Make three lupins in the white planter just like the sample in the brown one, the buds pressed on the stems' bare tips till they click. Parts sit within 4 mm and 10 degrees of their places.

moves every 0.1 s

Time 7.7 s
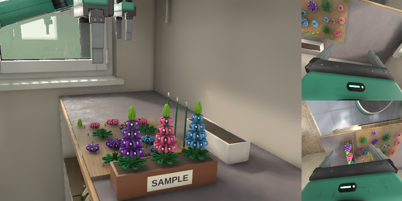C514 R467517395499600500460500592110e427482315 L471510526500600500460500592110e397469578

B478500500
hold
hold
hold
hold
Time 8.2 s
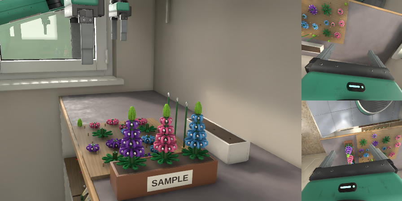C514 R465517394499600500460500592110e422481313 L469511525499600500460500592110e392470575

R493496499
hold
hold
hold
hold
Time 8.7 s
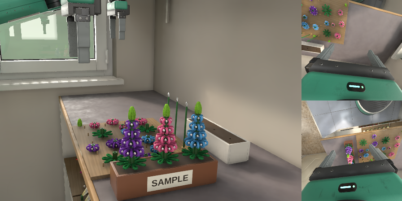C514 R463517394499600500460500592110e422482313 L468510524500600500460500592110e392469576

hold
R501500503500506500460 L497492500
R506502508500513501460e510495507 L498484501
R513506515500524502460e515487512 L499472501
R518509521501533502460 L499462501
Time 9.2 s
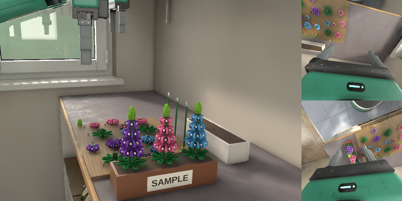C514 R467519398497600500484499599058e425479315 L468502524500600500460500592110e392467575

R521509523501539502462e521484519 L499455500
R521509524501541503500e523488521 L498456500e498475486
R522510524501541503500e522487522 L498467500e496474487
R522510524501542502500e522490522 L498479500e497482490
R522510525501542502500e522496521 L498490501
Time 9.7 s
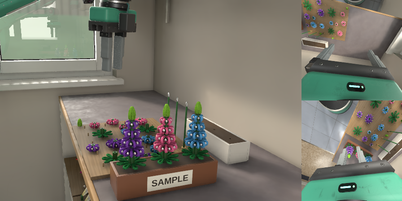C514 R479524411494600504555500584030e435472326 L468485524500600500460500592110e390455569

R523510525502541502500e520496520
R523510525503541501500e517494520
R523510525504542500500e515493519
R523510525504542500500e515493520
R524510525504541500500e515492521
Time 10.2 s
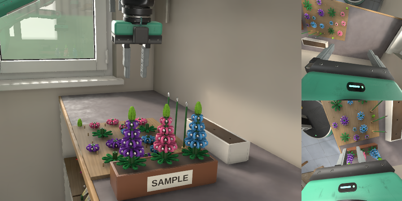C514 R491530424497599513597500524030e444469336 L468485524500600500460500592110e390454569

R524510525503541500500e516497521
R524510526503541500500e518504521 L499499501
R526510527504542499500e518502524
R528511528504542498500
R529512530503542497500
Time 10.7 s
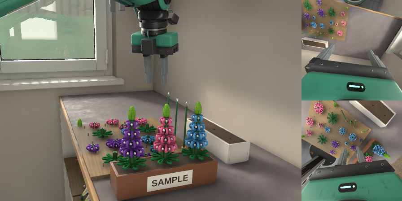C514 R504536437507598517591501458030e452468348 L468485524500600500460500592110e390454569

R529513531502541497500
R529511530502540496500
R528511528502538496500e518504538
R521508521502529497500
R513506514502519498500
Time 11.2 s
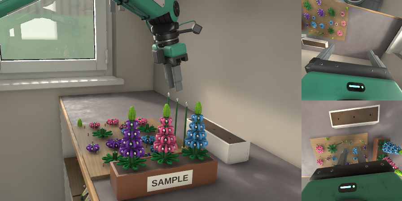C514 R518543452521597510542500409030e460467366 L468485524500600500460500592110e390455569

R506501506501510498500
hold
hold
R499498500
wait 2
R498498501 L497499501
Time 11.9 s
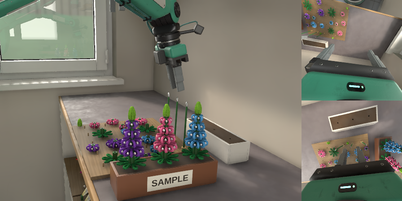C514 R519544453522597509537500407030e461467369 L468485524500600500460500592110e390454569

R497497501
hold
hold
L498499500
hold
R500502501499500501500
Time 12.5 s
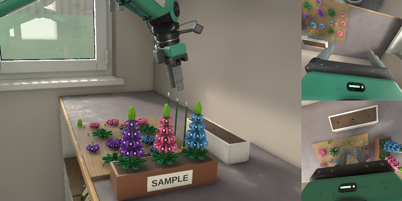C514 R519543453522597509537500407030e461467369 L467485524500600500460500592110e390454569

R502508504498500502500
R503517506498500502500
R502527505498500502500
R500533502
R498534500
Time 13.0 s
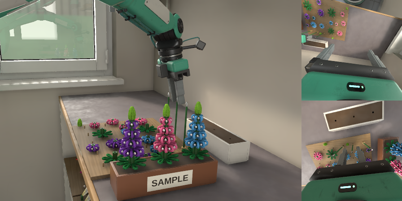C514 R520556455519598506537499407030e464472374 L467485524500600500460500592110e390454569

R498528499
R498520499e504508506
R498511500
hold
hold
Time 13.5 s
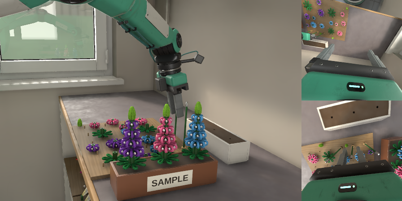C514 R520564455519598506537499407030e465475375 L467485524500600500460500592110e390454569

hold
R499498500500500500470
hold
R499499500
hold
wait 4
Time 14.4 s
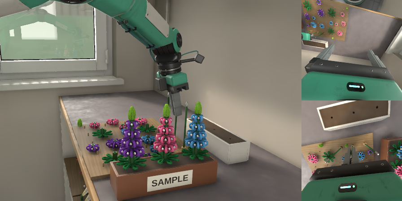C514 R520563455519598506537498407004e465475375 L467485524500600500460500592110e390454569

R499492501
R500484500
R507475498
R517473494501500499500
R532475487
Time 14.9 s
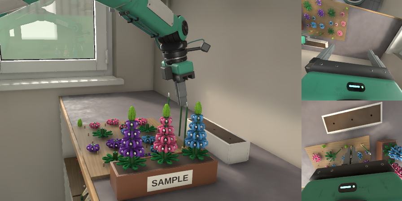C514 R525554453520598507537499407004e465473374 L467485524500600500460500592110e390454569

R541481483
R546484481501500499500
R547485481
R545483481
R542485482500500498500
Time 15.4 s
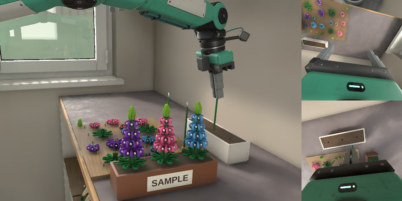C514 R548547445520598508538500407004e467477379 L467485524500600500460500592110e390454569

R532488487501500498500
R520492491
R508495496
R501497499
hold
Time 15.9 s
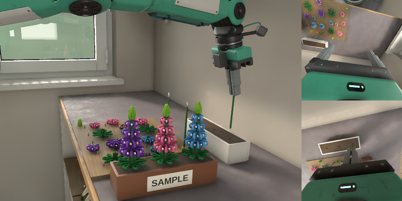C514 R558543441521597509538500407004e468480384 L467485524500600500460500592110e390454569

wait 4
R498499501
hold
hold
R498499500
hold
R499502500
R500507502499500499500
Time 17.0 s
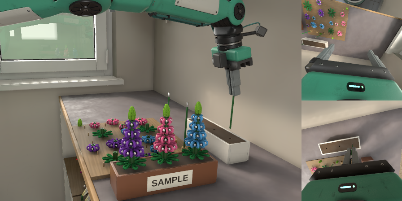C514 R558544441522597509538500407004e468480385 L467485524500600500460500592110e390454569

R501512502
R500514502
R499513500
R498512500
R498511499
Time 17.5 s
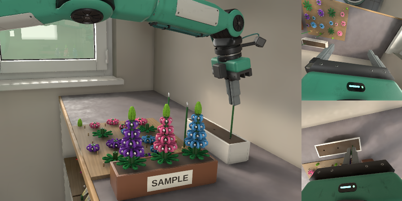C514 R559551442522597508538499407004e469484386 L467485524500600500460500592110e390454569

R498513500
R498514500
R498514500
R498510500
R499505501
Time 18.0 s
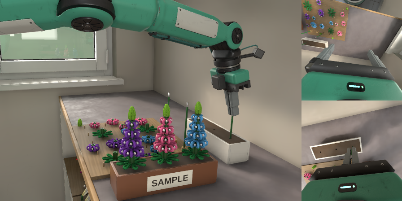C514 R559559442522597508538499407004e469487386 L467485524500600500460500592110e390454569

R499501501500500500520
R498500501
R498500500
hold
hold
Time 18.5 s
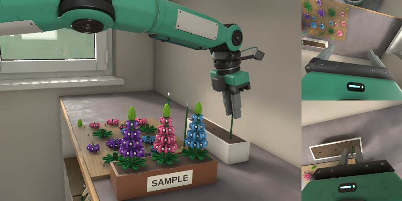C514 R559559442522597508538499407024e469488386 L467485524500600500460500592110e390454569

hold
hold
hold
hold
R494492499e500494502
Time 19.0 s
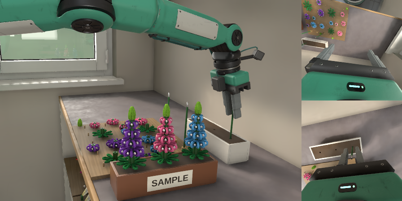C514 R559559442522597508538499407024e469488386 L467485524500600500460500592110e390454569

R489485497500500500506
R480475496
R471471496
R460473498
R451480501
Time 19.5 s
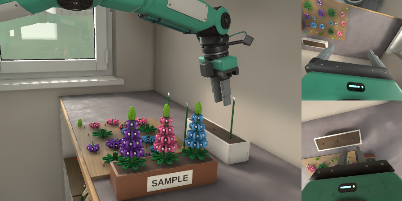C514 R548549440522597508537499407030e465477374 L467485524500600500460500592110e390454569

R447485503
R450488504
R461491503
R474494502
R487496501
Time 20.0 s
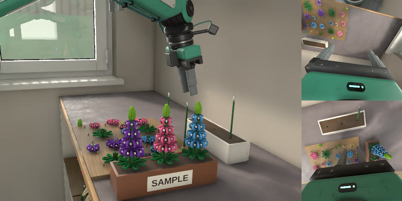C514 R526543440523597508537499407030e459470361 L467485524500600500460500592110e390454569

R495498501
R498499501501500500500
hold
hold
R501504501499500501500
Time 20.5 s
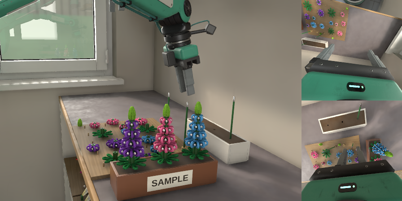C514 R525543440522597509537500407030e459470360 L467485524500600500460500592110e390454569

R503512502499500502500e507505512
R502523502499499502500e508508512
R500530501
R499533500
R498530500
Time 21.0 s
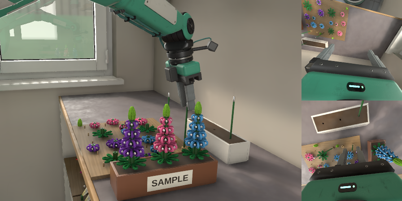C514 R526555441520598508538500408030e462474364 L467485524500600500460500592110e390454569

R498523500
R498514500
R498506500
hold
hold
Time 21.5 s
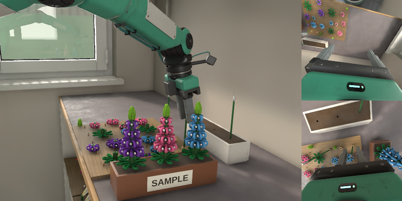C514 R526563441520598508538500408030e463478364 L467485524500600500460500592110e390454569

R499498501500500500470
hold
R499499500
hold
hold
hold
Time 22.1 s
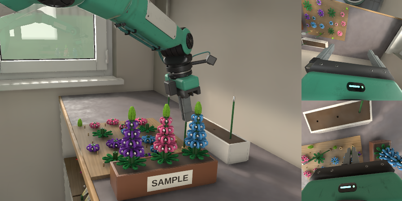C514 R526563440520598508538500408004e463478364 L467485524500600500460500592110e390454569

R499491501
R500482502
R507473507
R517471514
R529473523500501499500e510495536
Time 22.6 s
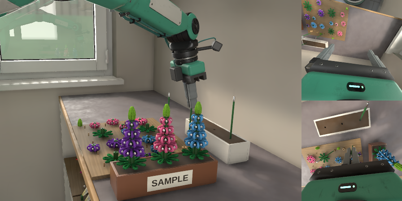C514 R531552444520598509538500408004e463475367 L467485524500600500460500592110e390454569

R537477530
R541479532500500498500
R539480530
R529484523
R518489515
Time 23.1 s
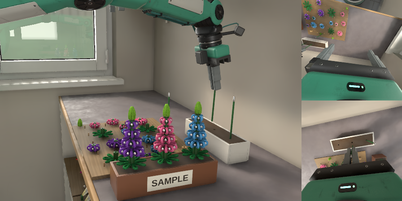C514 R549544459521597508538500407004e468477391 L467485524500600500460500592110e390454569

R508494507
R502496502501500499500
hold
hold
R498505500500500499500
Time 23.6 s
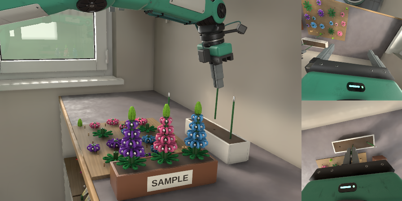C514 R551543460522597509538500407004e468478394 L467485524500600500460500592110e390454569

R498512499499500499500
R499515499
R499514500
R498513500
R498512500
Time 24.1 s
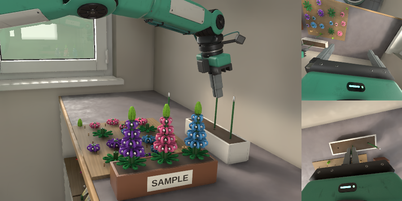C514 R551550460523597509538499407004e469481394 L467485524500600500460500592110e390454569

R499513500
R499514500
R498514500
R498512500
R498508500
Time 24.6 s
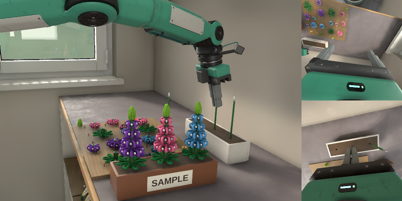C514 R551558460523597509538499407004e470484394 L467485524500600500460500592110e390454569

R498503500500500500520
R499500500
hold
hold
R498499500
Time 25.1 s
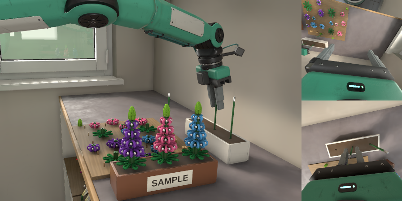C514 R551559460522597509538499407024e470485395 L467485524500600500460500592110e390454569

hold
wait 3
R495493499
R491487498
R484478497e496483490
R477473497500500499506
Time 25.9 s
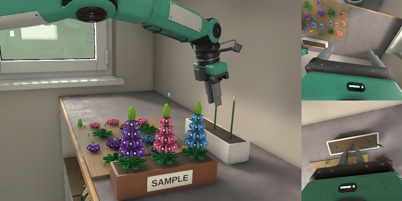C514 R548554459523597509538499407024e469481391 L467485524500600500460500592110e390454569

R467475503
R459482510
R455487515500500501500
R454490517
R455492517
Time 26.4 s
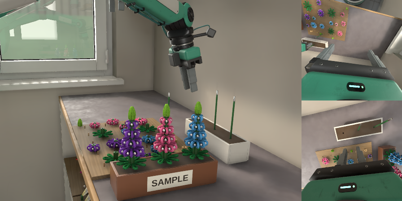C514 R528545463523597509538499407030e465470382 L467485524500600500460500592110e390454569

R458492516
R469493511
R480495507
R490497504
hold
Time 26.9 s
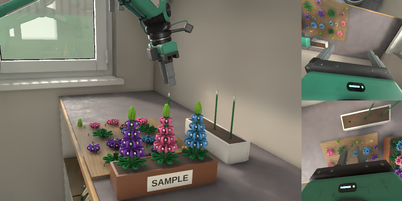C514 R514543468523597509538499407030e463465381 L467485524500600500460500592110e390454569

hold
hold
R500506501499500502500e503503509
R502513502498500503500
R502523503
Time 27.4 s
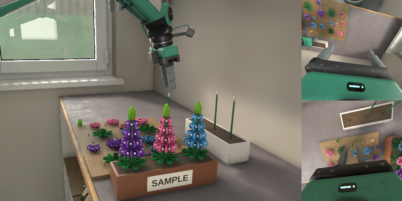C514 R515547469520598507538499407030e464466383 L467485524500600500460500592110e390454569

R500530501499500501500
R498533499
R498530499
R498523500
R499515500
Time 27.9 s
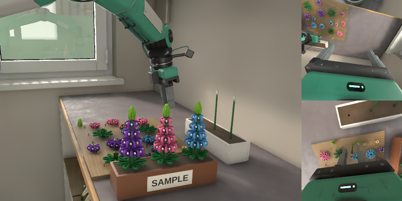C514 R515562469519598506538499407030e467473386 L467485524500600500460500592110e390454569

R499506500
hold
hold
R499499499500500500470
hold
R499499500
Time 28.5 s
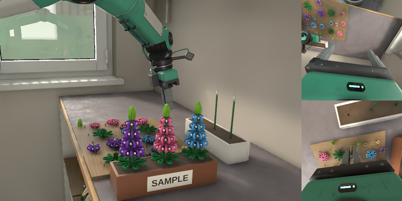C514 R515563469519598506538499407011e467474386 L467485524500600500460500592110e390454569

hold
hold
hold
R499491501
R500482501
R508474503
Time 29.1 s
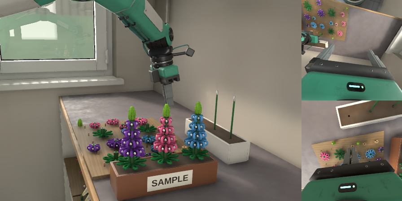C514 R515559469519598506538499407004e467473386 L467485524500600500460500592110e390454569

R519470506501500499500e500494512
R533472511e502499522
R543477514501500498500e505507531
R548480515e505513537
R545480515501500498500
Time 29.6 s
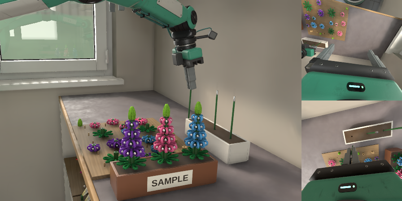C514 R536546476520598508538500407004e467473397 L467485524500600500460500592110e390454569

R533485511
R522489507501500498500
R510494503
hold
R499499499500500500500
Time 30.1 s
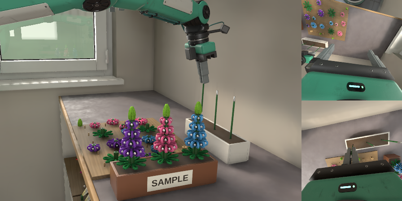C514 R544543479522597509538500407004e468477406 L467485524500600500460500592110e390454569

hold
hold
R498505500500500499500
R498511500
R498515500
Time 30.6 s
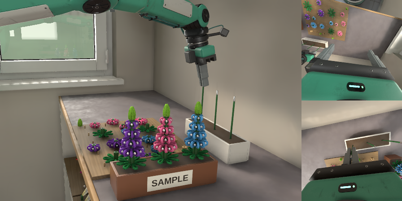C514 R544546479522597509538500407004e468478406 L467485524500600500460500592110e390454569

R499515499
R498513499
R498511500
R498513500
R499515500
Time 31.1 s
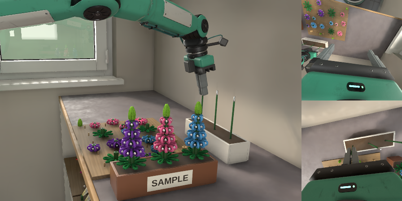C514 R544553479522597509538500407004e469481406 L467485524500600500460500592110e390454569

R499515500
R499512500
R499507500
R498504500500500499520
hold
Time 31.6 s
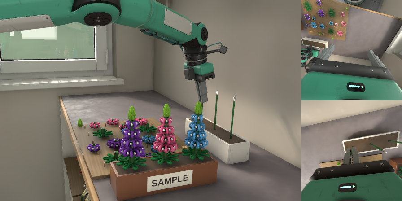C514 R544559479523597509538500407016e469484406 L467485524500600500460500592110e390454569

R499500500500500500500
hold
hold
hold
hold
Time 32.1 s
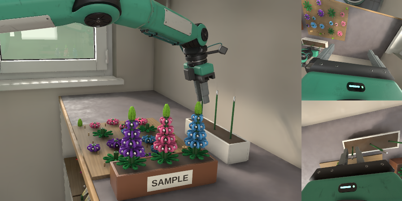C514 R544559479522597509538500407024e469485406 L467485524500600500460500592110e390454569

hold
hold
R498498499
hold
hold
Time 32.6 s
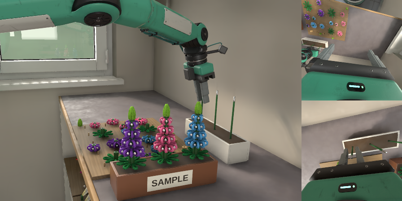C514 R544559479522597509538500407024e469484406 L467485524500600500460500592110e390454569

R499499499
hold
R497496499
R493490498
R486482496500500499506
R478475495
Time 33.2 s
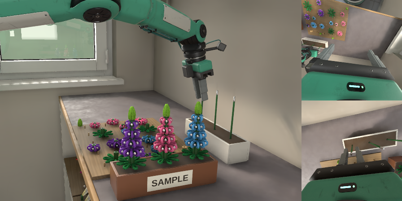C514 R541556478523597509538500407030e469481403 L467485524500600500460500592110e390454569

R470483498501500497500
R463505503502500495500e496485482
R458523507503500494500e497490487
R457528509503500492500e498495491
R458527509503500492500e501507490
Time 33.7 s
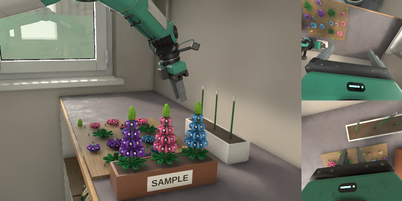C514 R523559478532594512537500407030e467473393 L467485524500600500460500592110e390454569

R457526510503500492500e502510493
R458526509503500492500e504517495
R459526508503500492500e505521498
R466522507503500494500
R476515505502500496500
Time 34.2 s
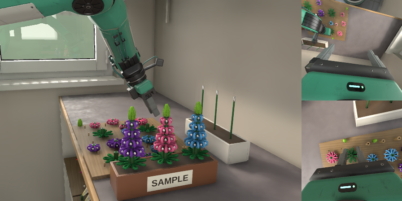C514 R502572482544588518538500407030e469480390 L467485524500600500460500592110e390454569

R486508503501500497500
R493503501
hold
hold
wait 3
R500499500
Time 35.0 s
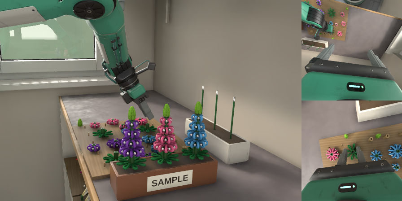C514 R499575483546587519538500407030e469481391 L467485524500600500460500592110e390454569

hold
hold
hold
R498504500
R498509499
R499515499
